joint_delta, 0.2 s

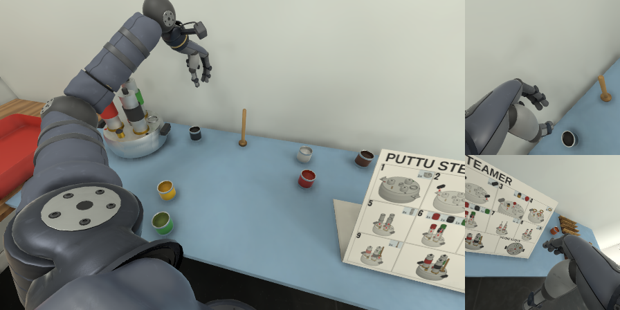R joints 98 88 -72 119 -96 81 -149, 451 -400 265, 0 0 -100, 100 0 0, 96, tips 15 -12 123, 21 106 124, 4 106 125, -13 107 122, -28 104 102. L joints 64 77 -34 88 72 -85 15, 529 540 264, 0 0 -100, -98 -19 0, 28, tips 15 -25 124, 23 -68 125, 7 -69 125, -10 -40 66, -22 -39 60. Torso joints 626. Base. Head 40 45. Camera 113 52 540, 54 45 -71, 64 -77 0

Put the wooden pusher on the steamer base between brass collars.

R499500499499500499500500t500500500 L505446487521472497522501t499500500i500499500m500499500r500500500l500500500 B500500500
